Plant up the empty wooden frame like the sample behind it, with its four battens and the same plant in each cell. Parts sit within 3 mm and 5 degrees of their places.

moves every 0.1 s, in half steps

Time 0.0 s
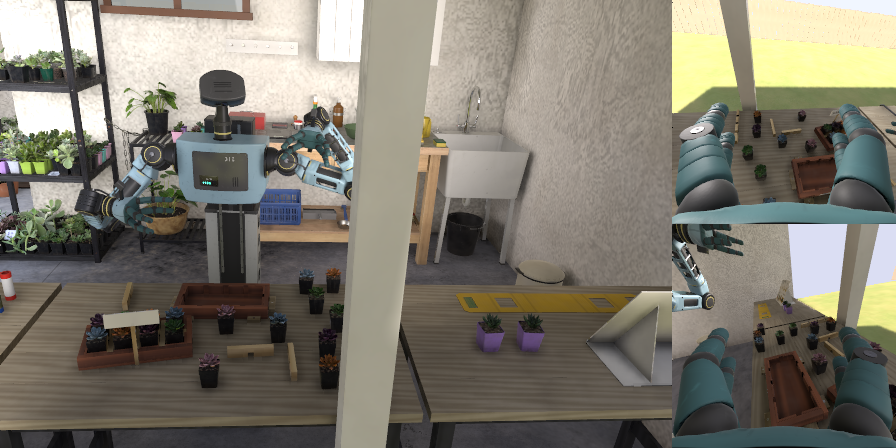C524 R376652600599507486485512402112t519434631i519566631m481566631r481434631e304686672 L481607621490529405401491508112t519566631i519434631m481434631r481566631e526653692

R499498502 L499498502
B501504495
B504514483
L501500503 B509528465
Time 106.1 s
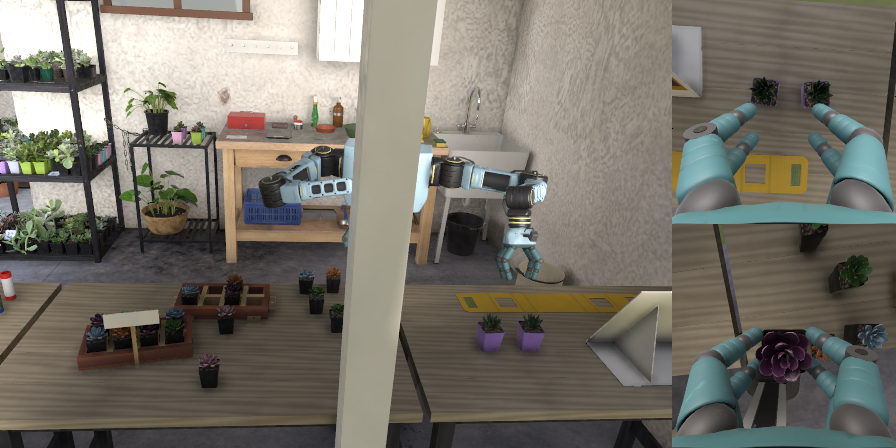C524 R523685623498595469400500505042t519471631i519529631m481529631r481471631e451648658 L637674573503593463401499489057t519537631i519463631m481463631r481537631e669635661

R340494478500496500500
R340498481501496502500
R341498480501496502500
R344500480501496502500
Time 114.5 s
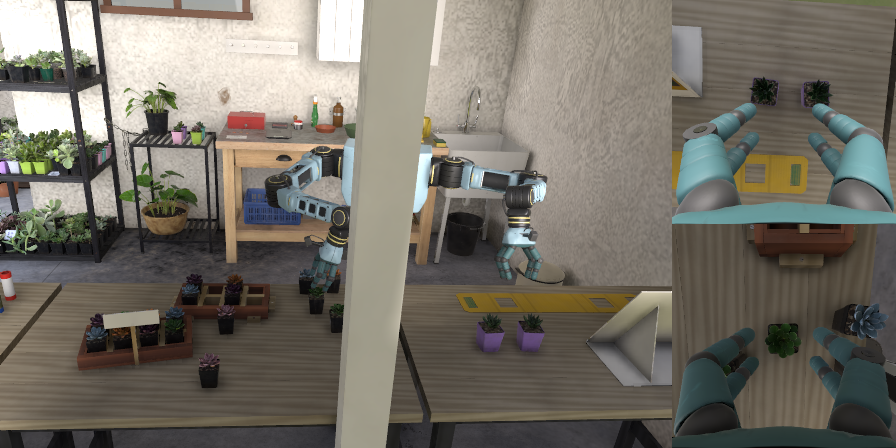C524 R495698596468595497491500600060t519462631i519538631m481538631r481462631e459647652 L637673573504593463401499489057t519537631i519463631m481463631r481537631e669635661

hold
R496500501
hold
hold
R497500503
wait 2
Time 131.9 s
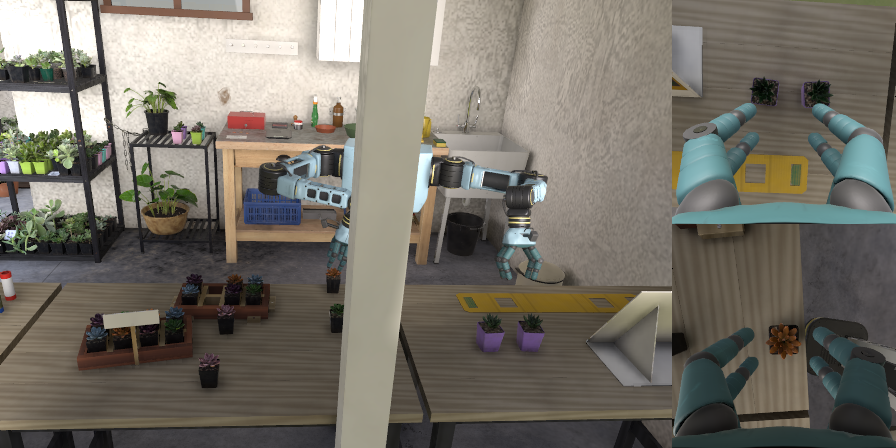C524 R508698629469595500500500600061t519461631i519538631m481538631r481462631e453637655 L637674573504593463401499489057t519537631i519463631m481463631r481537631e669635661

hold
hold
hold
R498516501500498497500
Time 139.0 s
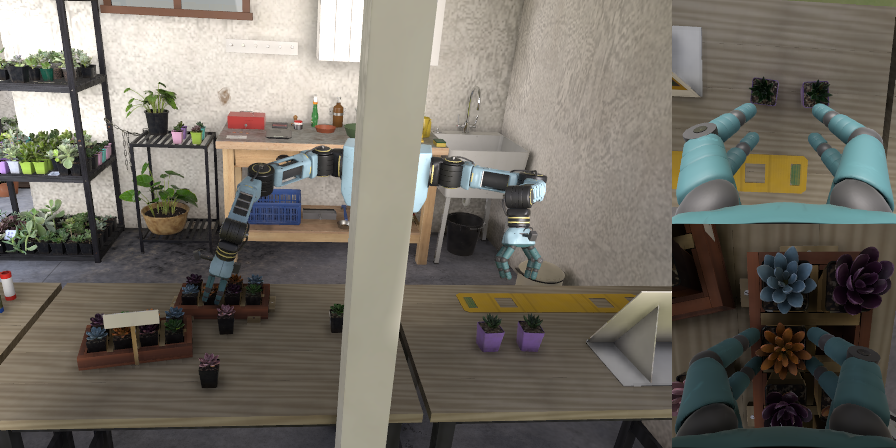C524 R415710589469595497492500600050t519467631i519533631m481533631r481467631e442642665 L637673573504593463401499489057t519537631i519463631m481463631r481537631e670635661

Rt500496500
Rm500502500r500498500
hold
hold
R500488503
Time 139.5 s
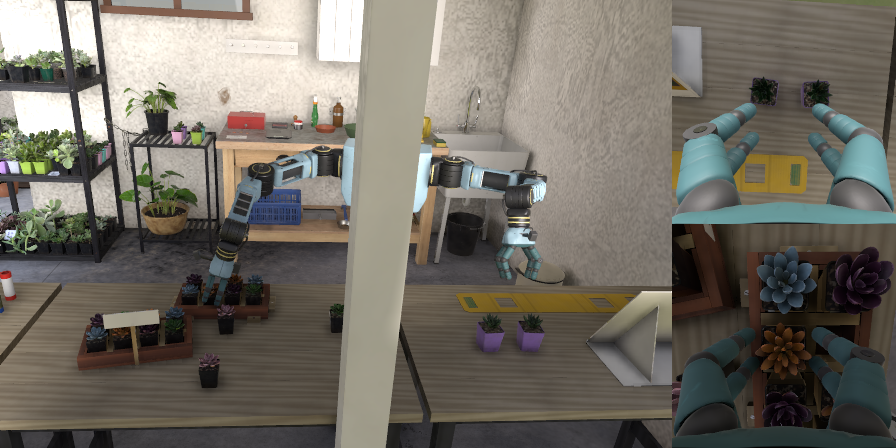C524 R415710589469595497492500600058t519463631i519537631m481537631r481463631e442642665 L637673573504593463401499489057t519537631i519463631m481463631r481537631e670635661

R500470503
R507442502
R518412500
R549406495499500498500
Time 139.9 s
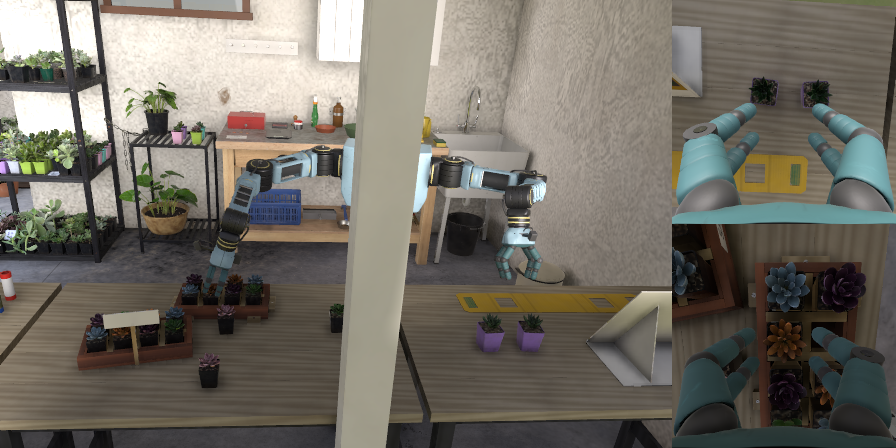C524 R417700589469595497492501600058t519463631i519537631m481537631r481463631e440639666 L637673573504593463401499489057t519537631i519463631m481463631r481537631e670635661

R592426488496498493500
R631458481495496488500
R652482478493496485500
R658494476491496484500
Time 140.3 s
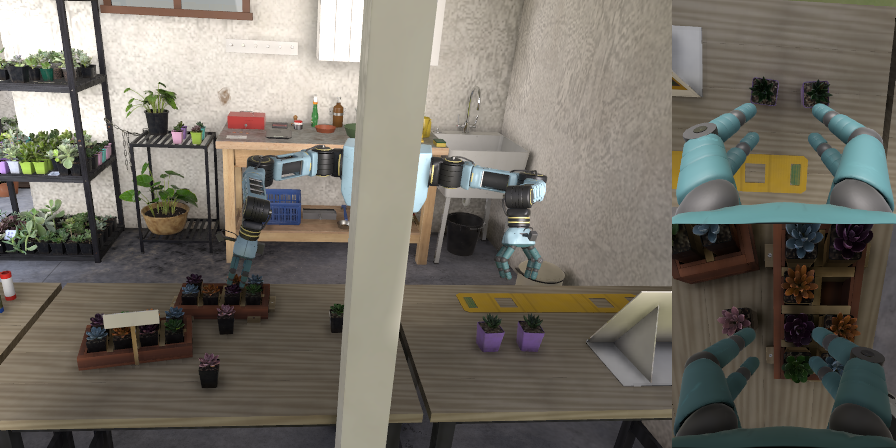C524 R438693585475597493490505599058t519463631i519537631m481537631r481463631e441635666 L637673573504593463401499489057t519537631i519463631m481463631r481537631e669635661

R659500478490498482500
R661500476490496479500t500499500i500501500m500501500r500499500
R659500478489496478500
R659500478488496479500
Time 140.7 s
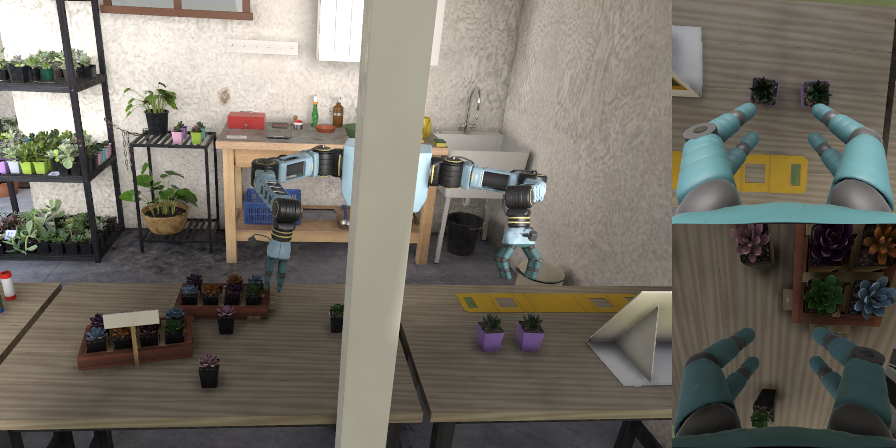C524 R462692581484598488489511599059t519462631i519537631m481537631r481463631e446635661 L637673573504593463401499489057t519537631i519463631m481463631r481537631e670635661

R659502477488496479500
R659500477489496481500e553506457
R659500478489496481500e561504454
R652502478491496484500e567504456
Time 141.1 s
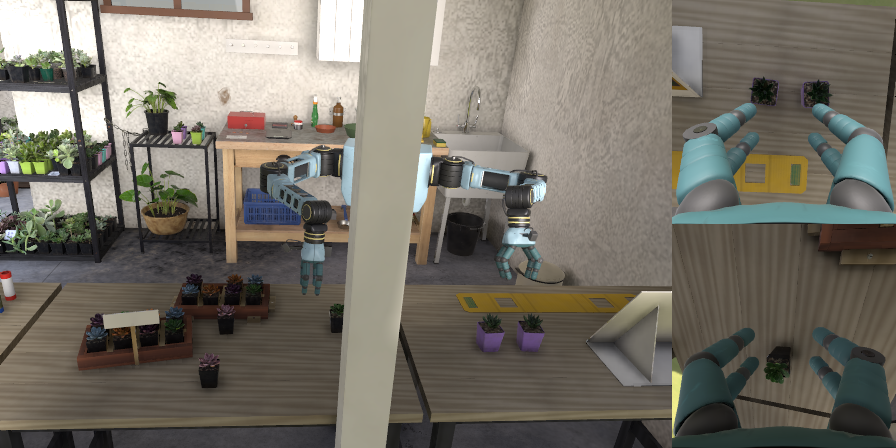C524 R492693576497598480488519597060t519462631i519538631m481538631r481462631e454636654 L637673573504593463401499489057t519537631i519463631m481463631r481537631e670635661

R642508479493496485500
R612518484494498490500i500501500m500501500r500499500
R572530492
R533532498
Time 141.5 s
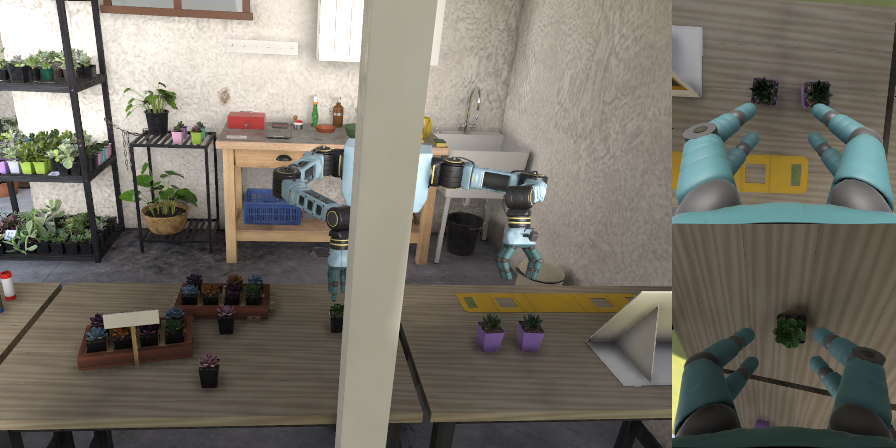C524 R511696573502597477488523597060t519462631i519538631m481538631r481462631e464638648 L637674573504593463401499489057t519537631i519463631m481463631r481537631e670635661

R508522501
hold
hold
hold
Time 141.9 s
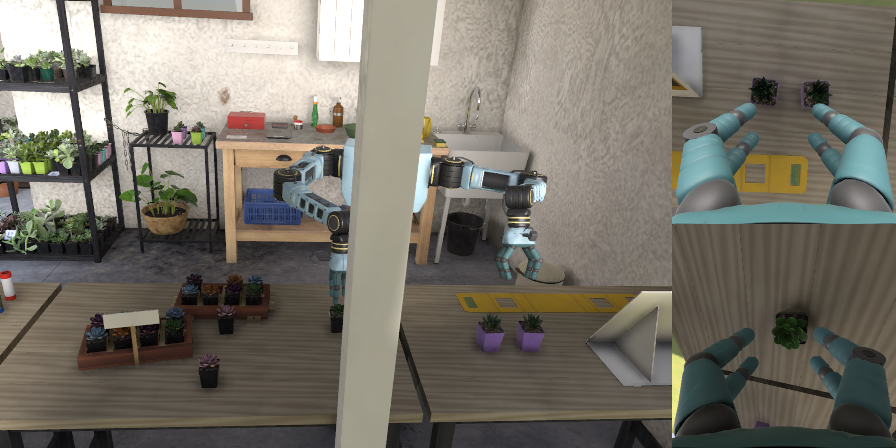C524 R511698573502597477488523597060t519462631i519538631m481538631r481462631e465640648 L637673573504593463401499489057t519537631i519463631m481463631r481537631e669635661

hold
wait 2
R495498504
hold
hold
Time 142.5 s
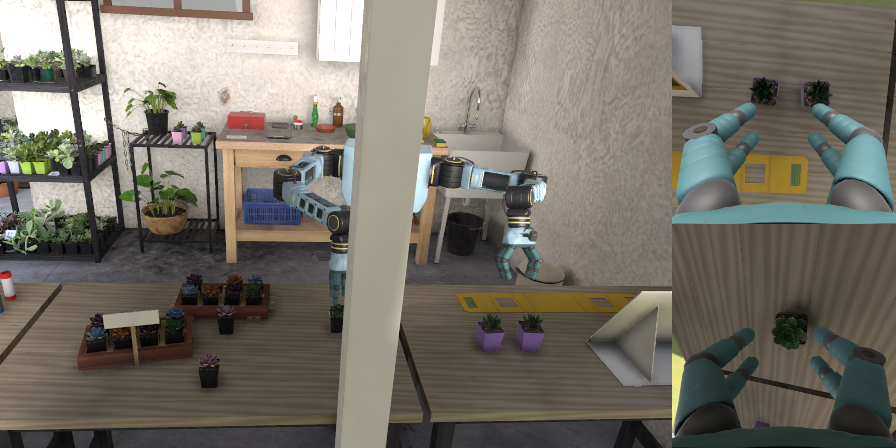C524 R511698573502597477488523597060t519462631i519538631m481538631r481462631e465639648 L637673573504593463401499489057t519537631i519463631m481463631r481537631e670635661

hold
R498514501
R498532501500498500500t500501500i500499500m500499500r500501500
R498554501t500505500i500493500m500493500r500507500
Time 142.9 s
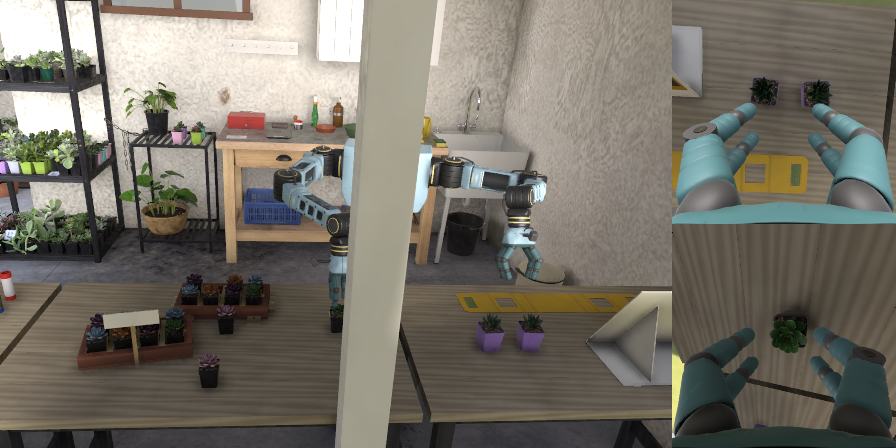C524 R511701573502597477488523597060t519462631i519538631m481538631r481462631e465640648 L637673573504593463401499489057t519537631i519463631m481463631r481537631e670635661

R497564503t500503500i500497500m500497500r500503500
R497562503t500504500i500494500m500494500r500506500
R497550503t500500501i500501500m500501500r500499500
R500532503t500499500i500501500m500501500r500499500
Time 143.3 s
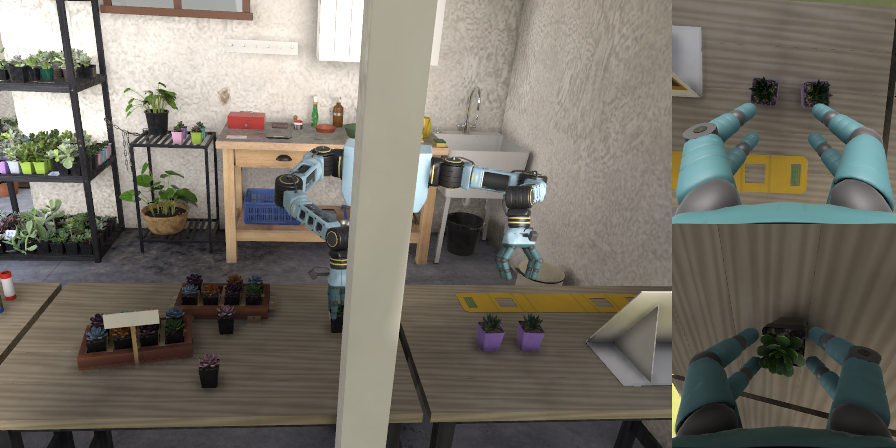C524 R511711573502597477487523597052t519466631i519534631m481534631r481466631e466645648 L637673573504593463401499489057t519537631i519463631m481463631r481537631e670635661

Rt500499500
hold
Rt500505500i500495500m500495500r500505500
hold
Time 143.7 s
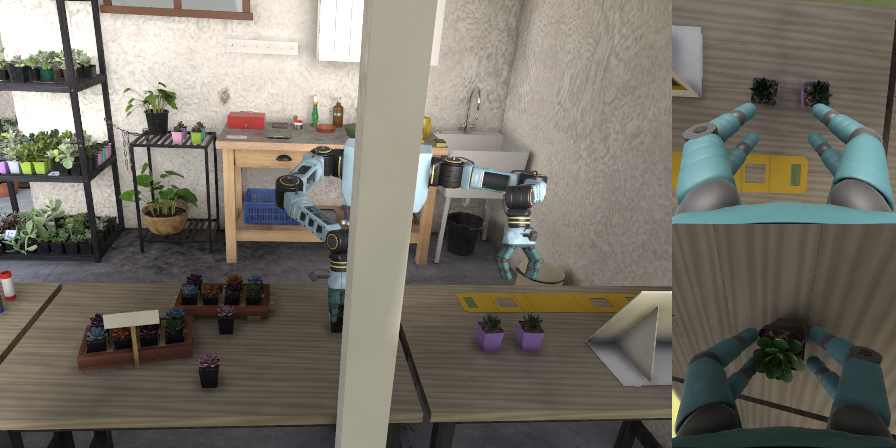C524 R511713573502597477487523597050t519467631i519533631m481533631r481467631e467646648 L637673573504593463401499489057t519537631i519463631m481463631r481537631e670635661

R497498503t500505500i500495500
Rt500505500i500495500m500495500r500505500
Rt500499500i500499500m500499500r500501500
Rt500503499i500494499m500494499r500506499
Rt500507499i500488498m500488498r500511498
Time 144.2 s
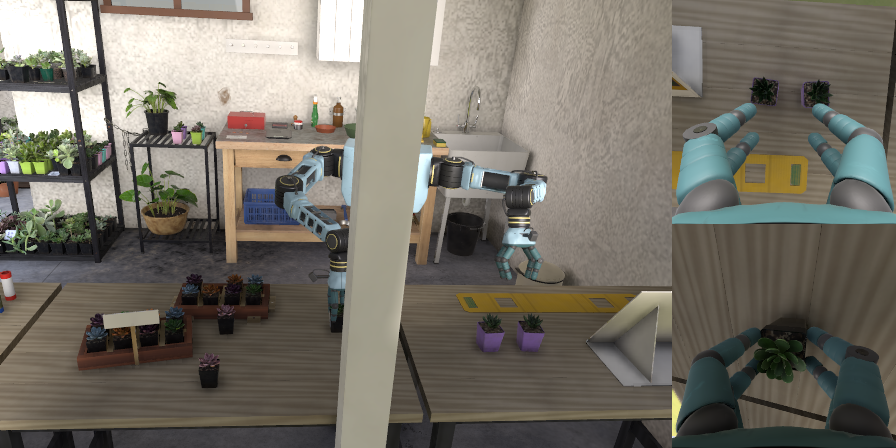C524 R511713573502597477487523597046t519469631i519531631m481531631r481469631e467646648 L637673573504593463401499489057t519537631i519463631m481463631r481537631e670635661

Rt500511498i500483496m500484496r500516496
hold
hold
R500478503m500486497r500514497
